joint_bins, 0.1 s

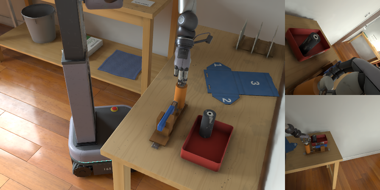R joints 122 -10 -51 123 -143 14 -131, 302 -451 141, 0 0 -100, -34 -94 1, 22, tips 13 21 104, 20 55 105, 5 55 105, -9 36 47. Torso joints 804. Base. Camera 37 -1233 773, 12 74 -66, 99 -13 3

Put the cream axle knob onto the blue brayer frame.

127 129 129 128 128 127 128 23 128 128 128 128 128 128 128 128 128 128 128 128 128 128 128 128
